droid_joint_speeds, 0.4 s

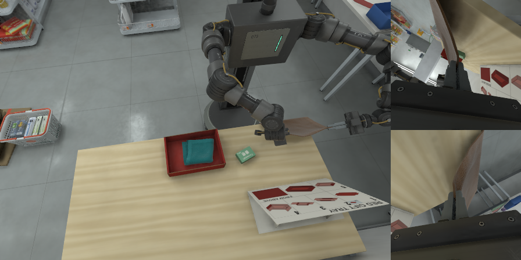R joints 100 9 -109 71 -50 42 78, 567 20 143, -26 52 -81, -96 -3 29, 3. L joints 96 53 -119 79 -27 62 66, 557 289 135, -11 -87 -48, 96 4 -29, 3. Torso joints 682. Base. Camera 921 -436 995, -45 3 -89, 12 99 -2

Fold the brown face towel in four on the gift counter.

[-0.02, -0.06, -0.05, -0.15, -0.01, 0.10, -0.05, 0.97, -0.04, -0.07, -0.01, -0.13, 0.00, 0.08, 0.00, 0.97, 0.000, 0.000, 0.000, 0.000]
